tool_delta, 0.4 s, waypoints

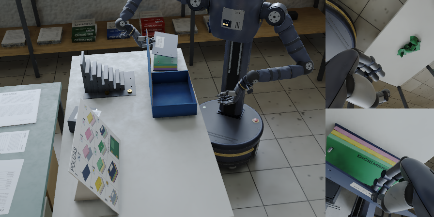R -74 1133 2080, 99 0 -14, 1 99 10, 0, tips 16 37 124, 24 51 125, 5 51 125, -12 50 120, -27 48 109. L 301 1309 1736, -97 21 9, -21 -98 2, 24, tips 15 -28 124, 21 -66 125, 4 -66 125, -12 -67 122, -28 -69 109. Base. Camera 2046, -1 62 78, 100 2 0

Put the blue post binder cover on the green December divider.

R518502502511498508500t500529486i496487494m500493496r500498499l500501500 L500500500500500500501t500500500i500500500m500500500r500500500l500500500 B500500500
